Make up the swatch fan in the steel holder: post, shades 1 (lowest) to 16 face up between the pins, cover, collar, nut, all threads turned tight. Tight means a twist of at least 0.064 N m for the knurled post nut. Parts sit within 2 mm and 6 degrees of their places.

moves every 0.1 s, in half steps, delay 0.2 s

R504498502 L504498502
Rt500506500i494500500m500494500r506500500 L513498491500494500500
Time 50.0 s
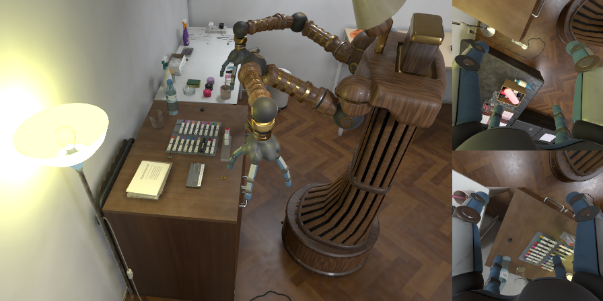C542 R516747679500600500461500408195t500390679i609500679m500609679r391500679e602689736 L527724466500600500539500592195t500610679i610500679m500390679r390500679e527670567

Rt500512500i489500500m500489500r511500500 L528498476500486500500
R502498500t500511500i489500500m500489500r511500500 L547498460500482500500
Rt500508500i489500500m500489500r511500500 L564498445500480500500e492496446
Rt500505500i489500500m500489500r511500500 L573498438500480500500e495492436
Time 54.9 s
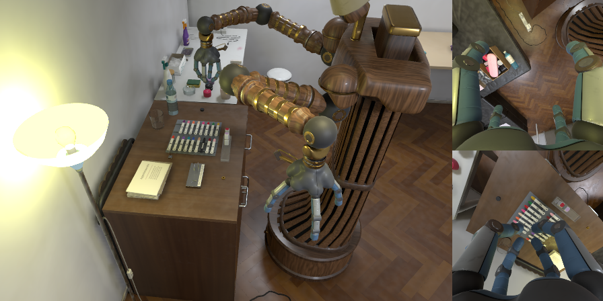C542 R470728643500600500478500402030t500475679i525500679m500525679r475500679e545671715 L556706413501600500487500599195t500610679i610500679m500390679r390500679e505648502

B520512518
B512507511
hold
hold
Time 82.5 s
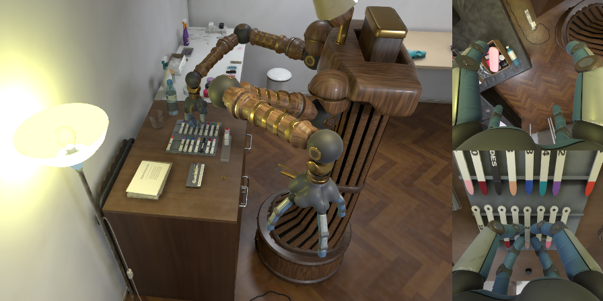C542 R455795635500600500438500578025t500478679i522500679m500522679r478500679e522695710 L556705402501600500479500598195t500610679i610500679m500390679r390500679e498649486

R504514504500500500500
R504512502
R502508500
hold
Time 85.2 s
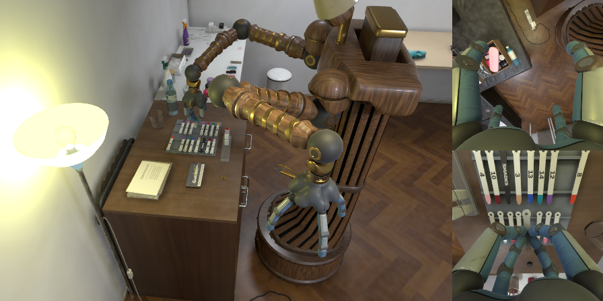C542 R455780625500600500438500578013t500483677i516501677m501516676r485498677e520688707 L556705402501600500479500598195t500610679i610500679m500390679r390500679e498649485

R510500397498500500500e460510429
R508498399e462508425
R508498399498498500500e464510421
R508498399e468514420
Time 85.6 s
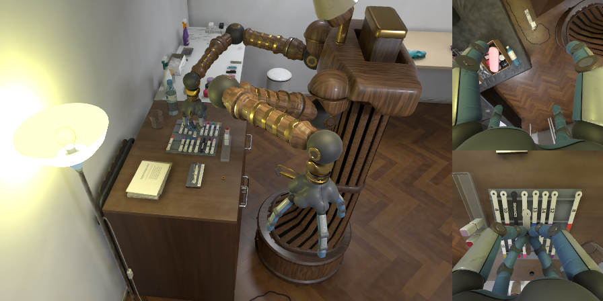C542 R456779602501600499437501578013t500483677i516501677m501516676r484498677e511687692 L556705402501600500479500598195t500610679i610500679m500390679r390500679e498649486

R508498399e469512414
R508500399e473510412
R508498399498500500500e477512412
R510498399498498500500t500501499i497499499m499497499r504502498e481514409
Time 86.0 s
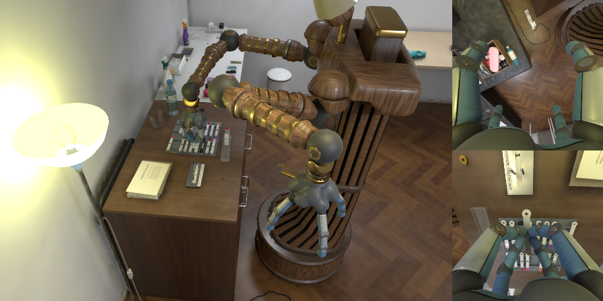C542 R457779579501600499437501577013t500483677i516501677m501516676r484498677e503689674 L556705402501600500479500598195t500610679i610500679m500390679r390500679e498648486

R510498399e485514407
R508500403i497499498e489514407
R506502423498500500500t500502499i496499498r505502498e494514424
R506502447m498496498r506502497e498512448
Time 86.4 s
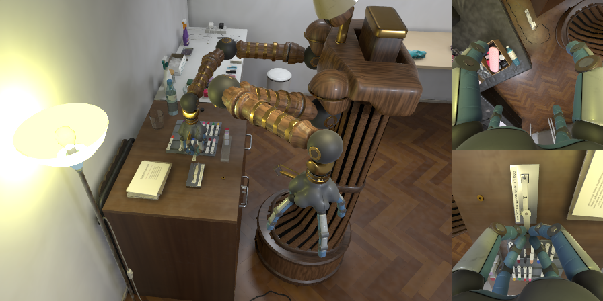C542 R459779556502600499436502577013t500483677i516501677m502516677r485498677e499691654 L556705402501600500479500598195t500610679i610500679m500390679r390500679e498648486

R504506470e499512466
R503506484e500508480
R504506494498498500500e499510488
Re502506494
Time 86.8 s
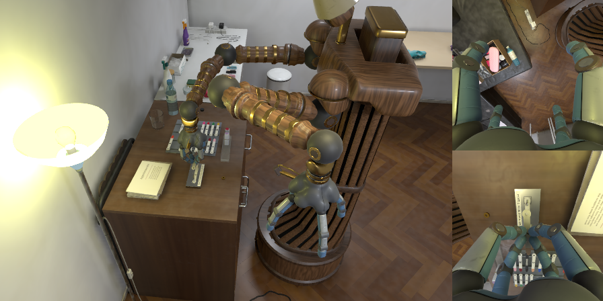C542 R459781545502600499436502577013t500483677i516501677m502516677r485498677e498693641 L556705402501600500479500598195t500610679i610500679m500390679r390500679e498648486

hold
hold
hold
hold
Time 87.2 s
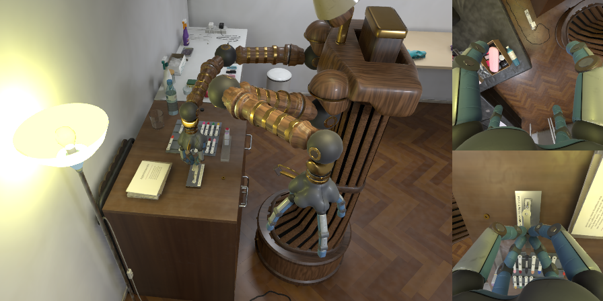C542 R459781544502600498436503576013t500483677i516501677m502516677r485498677e498693641 L556705402501600500479500598195t500610679i610500679m500390679r390500679e498648486

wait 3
R501504492500504500500
R503510484500508500500
R503510490500506500500
R502508498
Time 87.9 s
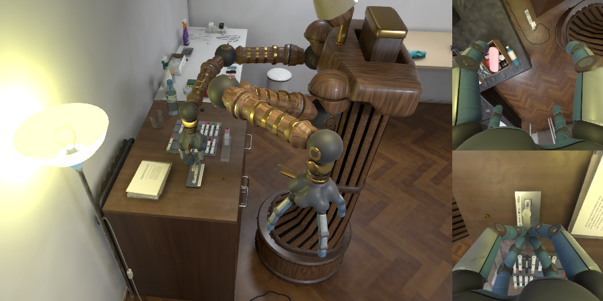C542 R459782543502600498437503578013t500483677i516501677m502516677r485498677e498694639 L556705402501600500479500598195t500610679i610500679m500390679r390500679e498648486

R502510502
R502512502
R502514502
R502518502
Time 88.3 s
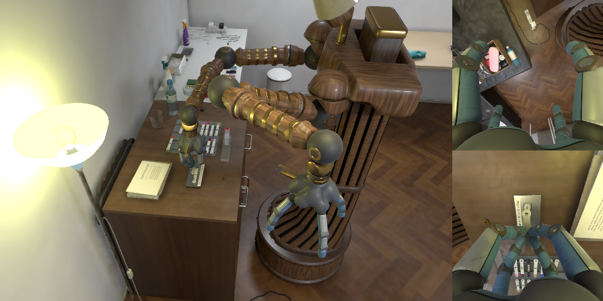C542 R459785542502600498439503579013t500483677i516501677m502516677r485498677e498696638 L556705402501600500479500598195t500610679i610500679m500390679r390500679e498648486

R502526502
R504534502e501518490
R502540502e501520486
R502540502
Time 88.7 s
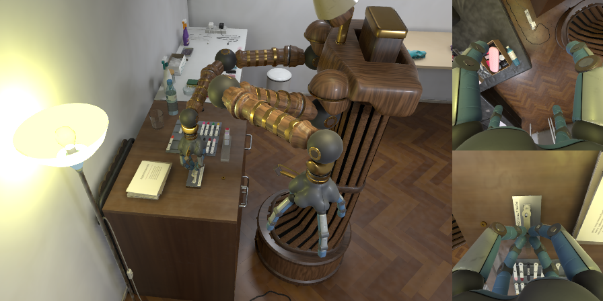C542 R459790542503600498439503579013t500483677i516501677m502516677r485498677e498699638 L556705402501600500479500598195t500610679i610500679m500390679r390500679e498648486

R502532504i497499498m498497498r504502497
R502520502r504502497
R502508502t500498500i500499499m498501500r500502499
Rt500493501i507499501m498507501r493502501
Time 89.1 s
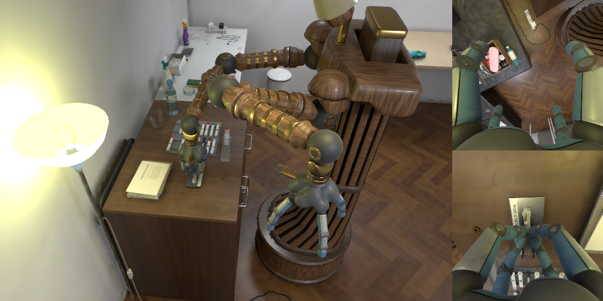C542 R459798542502600498439503579013t500483677i516501677m502516676r485498677e498703637 L556705402501600500479500598195t500610679i610500679m500390679r390500679e498648486

Rt500490502i511499502m499511502r489502502
Rt500492502i510500502m499511502r489501502
Rm500506502
Rr497500501
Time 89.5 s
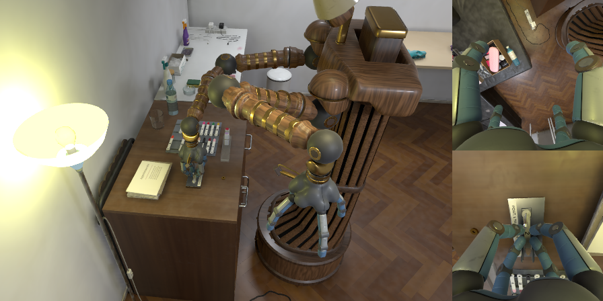C542 R459799542502600498439503579025t500477678i521500677m500521677r479500678e498704637 L556705402501600500479500598195t500610679i610500679m500390679r390500679e498648486

hold
hold
R502482502
R502460502
R502434502e498466500
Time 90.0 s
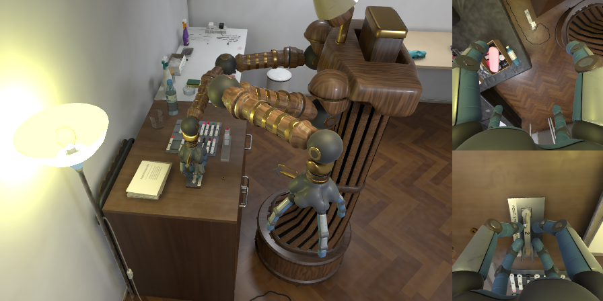C542 R459799542502600498439503579035t500473679i527500679m500527679r472500679e498703637 L556705402501600500479500598195t500610679i610500679m500390679r390500679e498648486

R502422506e498458504
R502442532e498466524
R503472560502500500500t500503500i498500501m500497500r504500500
R499490584t500502500i498500500m500497499r503500499
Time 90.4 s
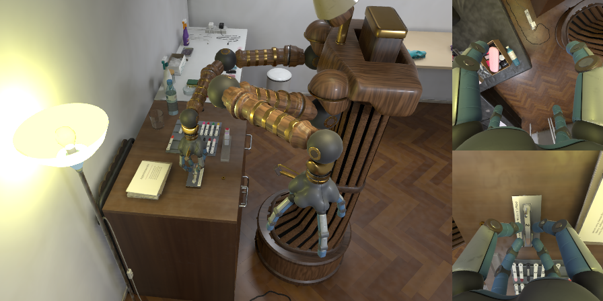C542 R459787543502600498439503579035t500473679i527500679m500527679r472500679e498696639 L556705402501600500479500598195t500610679i610500679m500390679r390500679e498648486

R498496598t500505498i493500497m500492497r508500497e506496580
R498498604500500500500t500501500i499500500m500499500r501500500e511490585
R500498602t500503499i496500499m500497499r504500499
R500500600502498500500t500500501i501500501m500501501r500500501
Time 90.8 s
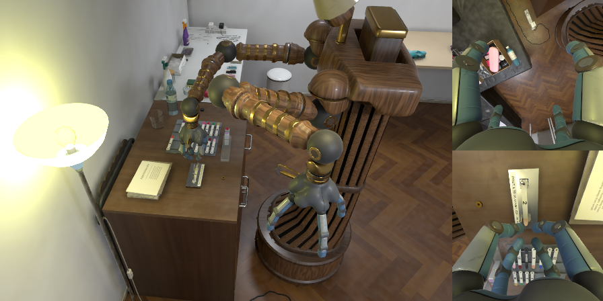C542 R459783559501600499439502579028t500476678i524500678m500524678r476500678e499693655 L556705402501600500479500598195t500610679i610500679m500390679r390500679e498648486

R498498598t500501499i498500499m500499499r502500499e520492575
R500508598t500504498i494500497m500494497r506500497
R499516594502500500500t500501500i500499500m500500501r501500500
R501532570t500502500i497500499m500497499r503500499
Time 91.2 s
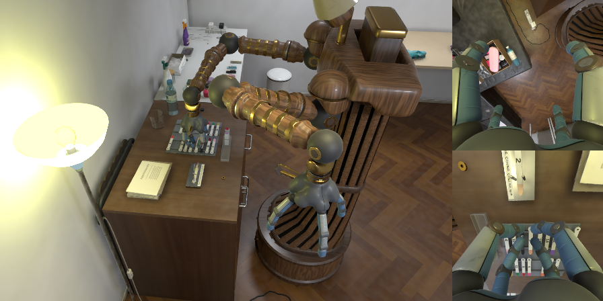C542 R458783584501600499438501578024t500478678i522500678m500522677r479500678e505691678 L556705402501600500479500598195t500610679i610500679m500390679r390500679e498648486

R501538540502500502500t500503499i496500498m500496498r505500498e508518519
R501534518t500498501i503500502m500502501r497500502e500514502
R500524506e498510496
R502514504500498500500e498510494
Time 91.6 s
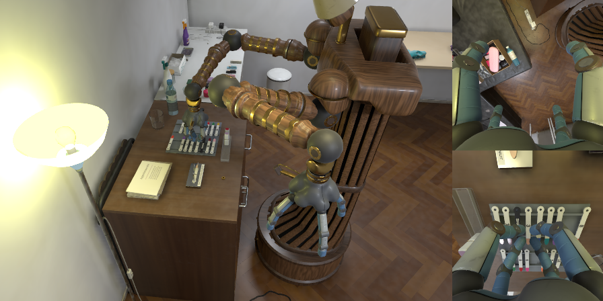C542 R458791597500600500438500578017t500482677i517500676m500518676r484500676e507694685 L556705402501600500479500598195t500610679i610500679m500390679r390500679e498648486

hold
Rm500501501r499500500
hold
hold
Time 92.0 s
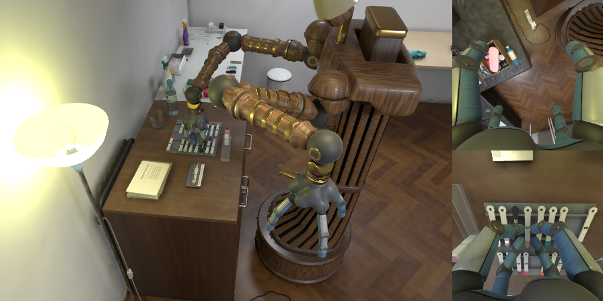C542 R458793598500600500437500578024t500478678i522500679m500522678r478500679e507695685 L556705402501600500479500598195t500610679i610500679m500390679r390500679e498648486

hold
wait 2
R502514500500502500500
R502528498
R502526500
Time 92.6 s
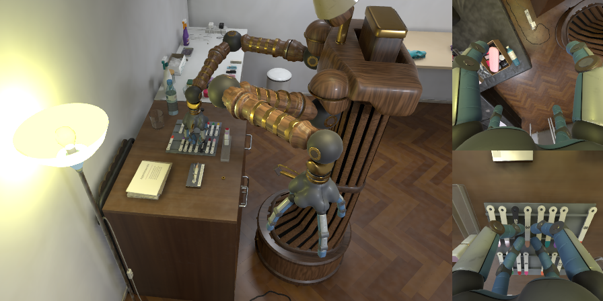C542 R458793598500600500437500578025t500478679i522500679m500523679r478500679e507695685 L556705402501600500479500598195t500610679i610500679m500390679r390500679e498648486

R502516500
R504512502
R504512502
hold
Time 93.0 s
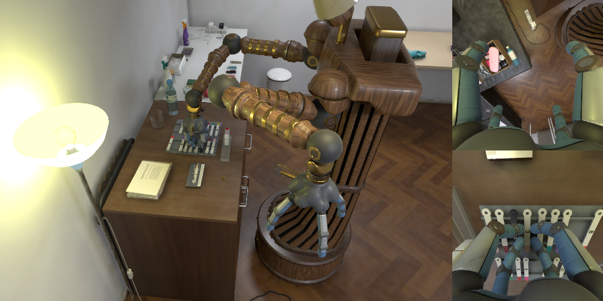C542 R458799597500600500438500578025t500478679i522500679m500523679r478500679e507698684 L556705402501600500479500598195t500610679i610500679m500390679r390500679e498648486

hold
R500498502t500502500i497500500m500497500r503500500
Rt500504500i495500500m500495500r505500500
Rt500505500i495500500m500494500r505500500
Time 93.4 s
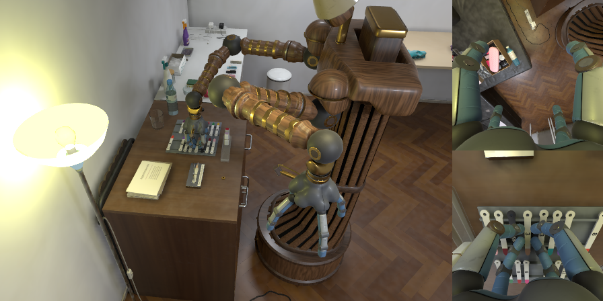C542 R458800597500600500438500578025t500478679i522500679m500523679r478500679e507700684 L556705402501600500479500598195t500610679i610500679m500390679r390500679e498648486

Rt500501500i499500499m500498499r502500499
Rt500502498i495500496m500494496r506500496
Rt500504497i493500495m499492495r508500495
Ri494500497r506501497
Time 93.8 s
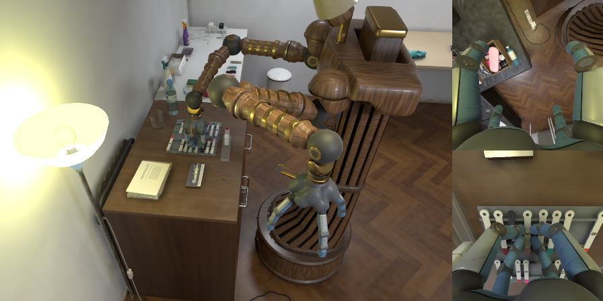C542 R458800597500600500438500578020t500480679i520500679m500520680r481500679e507700684 L556705402501600500479500598195t500610679i610500679m500390679r390500679e498648486

Rt500504498i494500498m499494497r506501497
Rm499494497
hold
Ri495499497
R502498502
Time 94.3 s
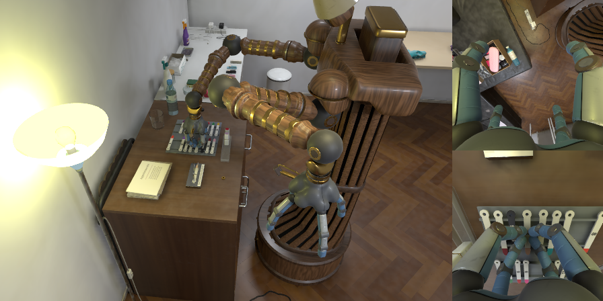C542 R458800597500600500438500578012t500484677i515501677m501516677r484498677e507700684 L556705402501600500479500598195t500610679i610500679m500390679r390500679e498648486

R502488502
R502474502
R502456502e498472498
R504440498
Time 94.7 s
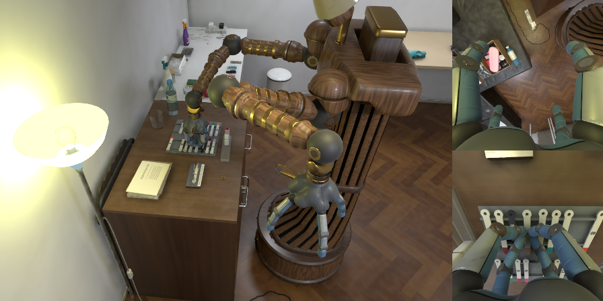C542 R458799597500600500438500578012t500484677i515501677m501515677r484498677e507699684 L556705402501600500479500598195t500610679i610500679m500390679r390500679e498648486

R503430488
R504430476
R504444448e485478459
R506466421498500498500e477486436
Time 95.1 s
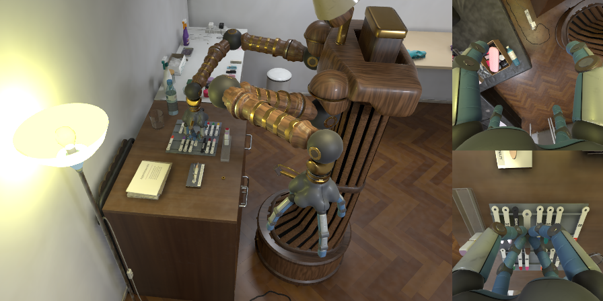C542 R458784594500600500438500578012t500484677i515501677m501515677r484498677e507690684 L556705402501600500479500598195t500610679i610500679m500390679r390500679e498649486

R505484405e474498420
R504496403500498500500e475508414
R506498403500498500500e479512413
R507498405498498500500e483512413
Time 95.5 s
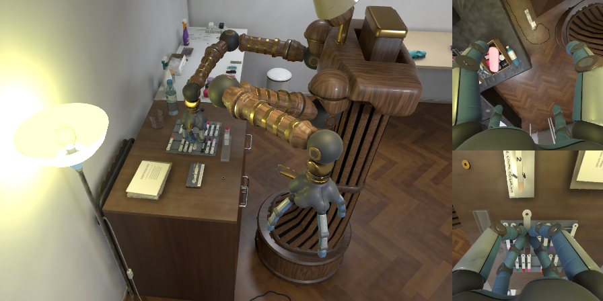C542 R458779574501600499437501578012t500484677i515501677m501515677r484498677e502689668 L556706402501600500479500598195t500610679i610500679m500390679r390500679e498648486

R507498405e487512413
R507500409e489518411
R506502427498498500500e494512428
R504506450
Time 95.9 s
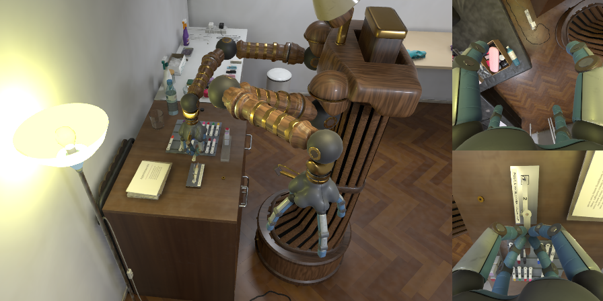C542 R459779556501600499437502577012t500484677i515501677m501515677r484498677e499690654 L556705402501600500479500598195t500610679i610500679m500390679r390500679e498649486

R502506470
R503504484498500500500
R504504494
hold
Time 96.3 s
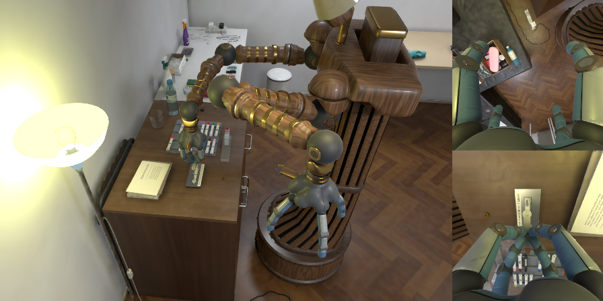C542 R459781545502600499436502577012t500484677i515501677m501515677r484498677e498692642 L556705402501600500479500598195t500610679i610500679m500390679r390500679e498648486

hold
hold
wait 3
R502504494502500502500
R501508486504502502500
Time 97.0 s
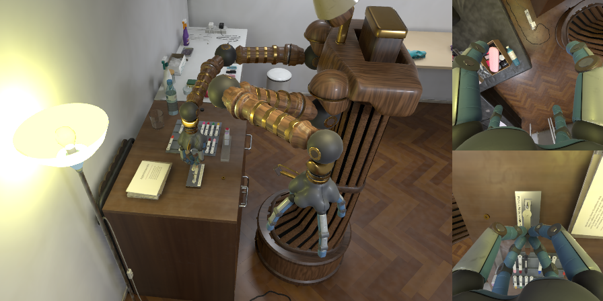C542 R459781544502600498436503577012t500484677i515501677m501515677r484498677e498693641 L556705402501600500479500598195t500610679i610500679m500390679r390500679e498648486

R503510488502502502500
R502510496
R502510504
R502512504
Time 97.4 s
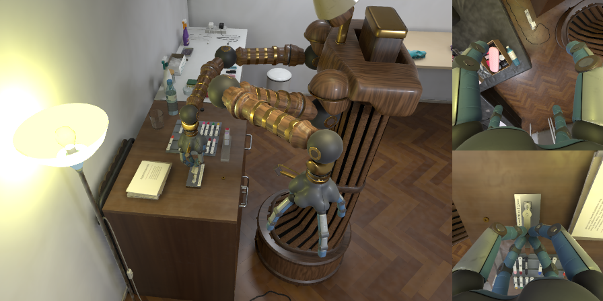C542 R459783542501600500437501577012t500484677i515501677m501515677r484498677e498694637 L556705402501600500479500598195t500610679i610500679m500390679r390500679e498648486

R502514502
R502516502
R502524502
R502534502e501520490
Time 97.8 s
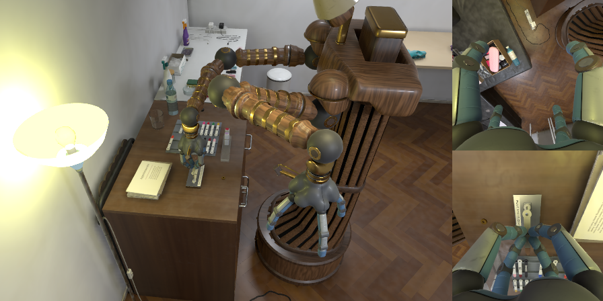C542 R459786542501600500437501577012t500484677i515501677m501515677r484498677e498696637 L556705402501600500479500598195t500610679i610500679m500390679r390500679e498648486

R504538502e501520488
R502536502e501522488
R502530502
R502518502
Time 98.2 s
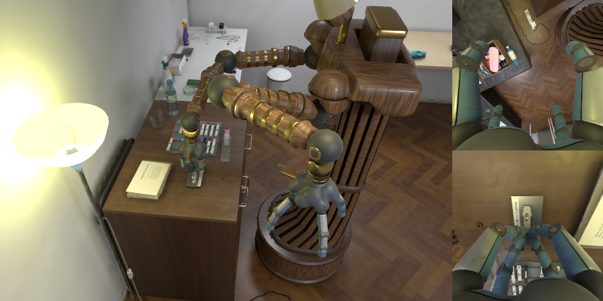C542 R459793542501600500437501577012t500484677i515501677m501515677r484498677e498699636 L556705402501600500479500598195t500610679i610500679m500390679r390500679e498648486

R504508502t500499500i499499499m499499499r502502499
Rt500493501i506499501m499506501r494502501
Rt500489502i511499502m499511502r489502502
Ri512499502m498512502r488502502
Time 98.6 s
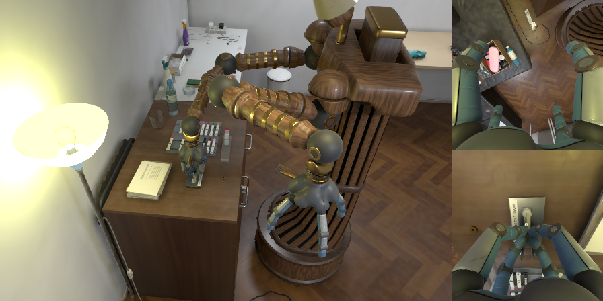C542 R459799542501600500437501577013t500483677i516501677m501516677r484498677e498702636 L556705402501600500479500598195t500610679i610500679m500390679r390500679e498648486

Ri507500501
Ri503500501m500503501r497500501
hold
hold
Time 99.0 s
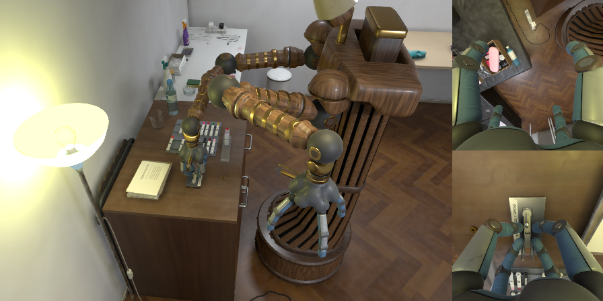C542 R459799542501600500437501577034t500473679i527500678m500527678r473500679e498702636 L556705402501600500479500598195t500610679i610500679m500390679r390500679e498648486

R502480502
R502460502
R502436502e498468496
R505424508e498458504
R512440529e498470528
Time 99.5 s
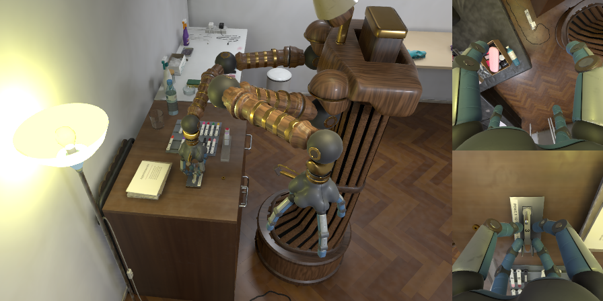C542 R459794542501600499437501577035t500473679i528500679m500527679r472500679e498700637 L556705402501600500479500598195t500610679i610500679m500390679r390500679e498648486

R523474558500500498500t500503501i497500500m500497500r504500500e500486554
R530492582500500496500t500502499i497500498m500497498r504500498e502492574
R536498596t500505497i492500496m500492496r509500496e507494588 Le498506500
R538498597500502496500t500501499i499500499m500499499r502500499e511496589
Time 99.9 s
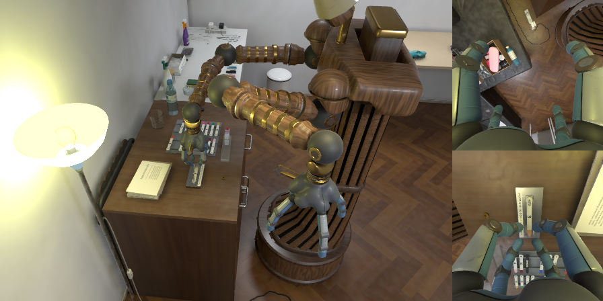C542 R462783550501600499436501577032t500474679i526500679m500526679r474500679e498692650 L556706402501600500479500598195t500610679i610500679m500390679r390500679e498648486

R538502597t500503500i496500499m500496499r504500499e517500589
R536496596500500496500t500505499i494500498m500494498r506500498e521490589
R538502597502500494500e525500588
R536504596t500498502i503500503m500503503r496500503e526502580
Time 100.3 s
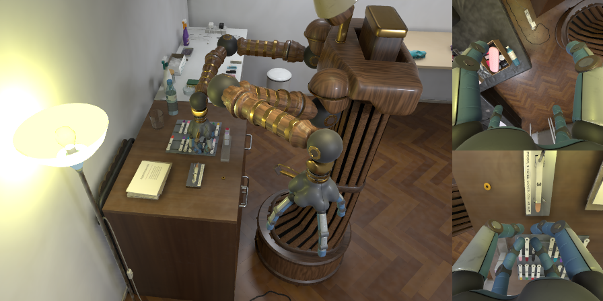C542 R469782569502600499437502578026t500477678i522500677m500522677r479500677e501690666 L556705402501600500479500598195t500610679i610500679m500390679r390500679e498648486

R535520590502500496500t500498501i504500502m500504502r497500502e528506574
R525530566500500496500t500497502i505500503m500505503r494500503
R515538539t500498501
R507536517
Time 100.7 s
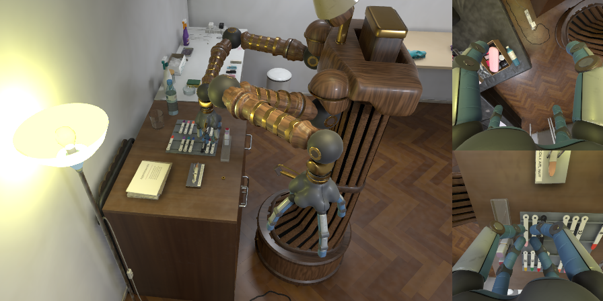C542 R477785589505600499437504578022t500479678i521500678m500521678r480500678e508690686 L556705402501600500479500598195t500610679i610500679m500390679r390500679e498648486

R505524508502500498500
R502512504
hold
R502498502
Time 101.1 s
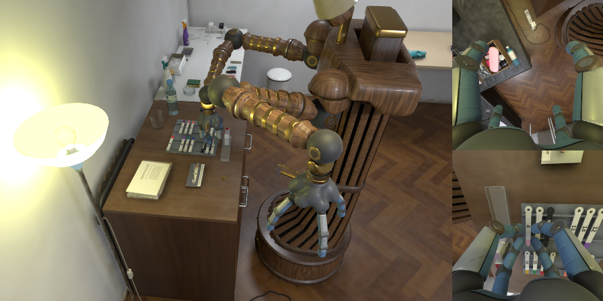C542 R479792595507600499437505578026t500477679i523500679m500523679r477500679e509695690 L556706402501600500479500598195t500610679i610500679m500390679r390500679e498648485

hold
hold
hold
hold
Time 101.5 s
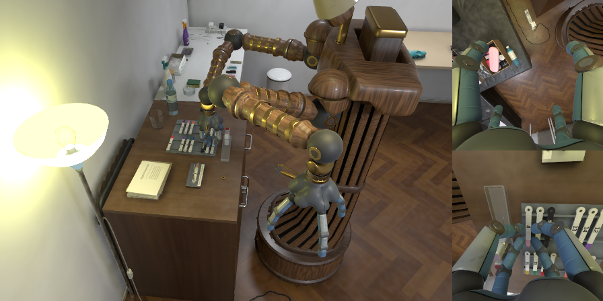C542 R479793595507600500437505578026t500477679i523500679m500523679r477500679e509695690 L556705402501600500479500598195t500610679i610500679m500390679r390500679e498648486

hold
R502516500t500502499i498500499m500498499r503500499
R504532500498502500500t500505498i493500497m500493497r507500497e498520494
R504530500t500501499i498500499m500498499r502500499
R502516502t500503499i496500498m500496498r504500498
R502510502t500504498i494500497m500494497r506500497
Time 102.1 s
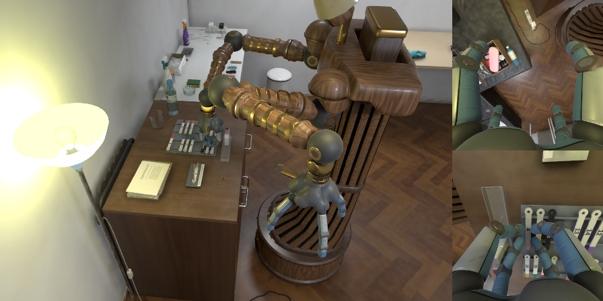C542 R479796594507600499438505578022t500479678i521500678m500520678r480500678e509697689 L556705402501600500479500598195t500610679i610500679m500390679r390500679e498648486

R502508502
R502506500500500504500t500501500i499500500m500499500r502500500
R500502500501500508500t500496502i505500503m500505503r495500503
R498500502501500510500t500494503i508500504m500509504r492500504
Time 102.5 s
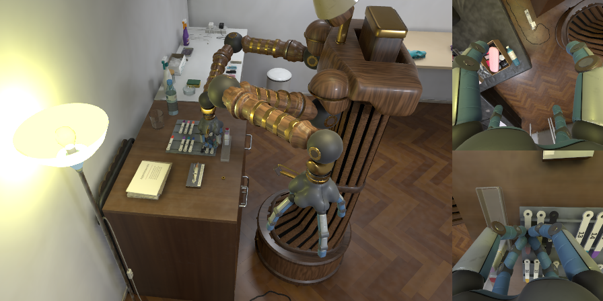C542 R479800594507600499438505578011t500483676i515500675m500514675r486500675e509699689 L556705402501600500479500598195t500610679i610500679m500390679r390500679e498648486

R498504504501500508500i508500504m500509504r491500504
Ri507500503m500507503r491500503
R502506504500500502500i502500501m500502501r490501504
Rt500505500i495500500m500496500r498501503
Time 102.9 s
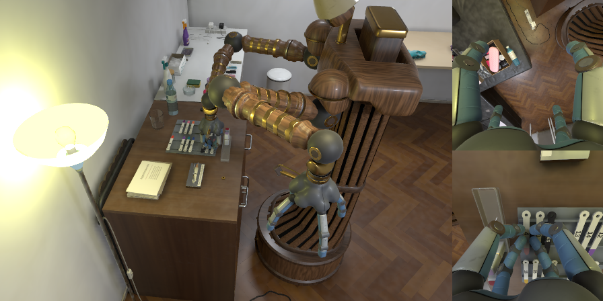C542 R478800594501600499438501578023t500478679i520500678m500520678r484499676e509698689 L556705402501600500479500598195t500610679i610500679m500390679r390500679e498648486

Rm500495500
Rt500506500i494500500m500495500
Rt500506500i494500500m500495500r499501503
Rt500506500i494500500m500495500r500501503
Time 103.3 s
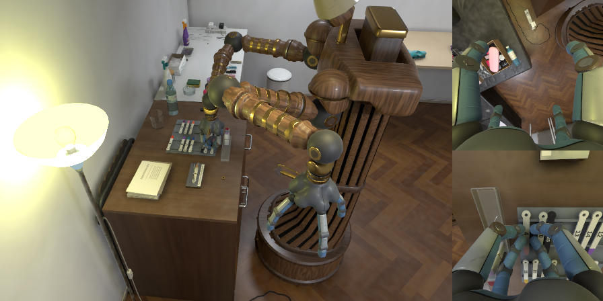C542 R478800594500600500438500578019t500481679i519500679m500520679r484499676e509697689 L556705402501600500479500598195t500610679i610500679m500390679r390500679e498648486

Rt500507499i494500499m500494499
Rt500502499i493500499m500499500r501500502
Ri492499498r501500502
Ri492498498r501500502
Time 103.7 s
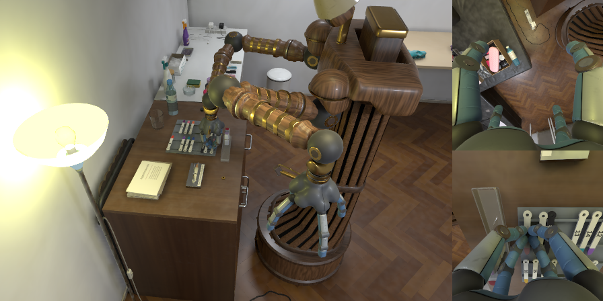C542 R478799594500600500438501578010t500486680i515501680m500515680r488500677e509697689 L556705402501600500479500598195t500610679i610500679m500390679r390500679e498648486

Rr502500502
Rt500502499i495499498r502500502
Rm500499499r502500501
Rt500505497i491499495m500494497r500500499
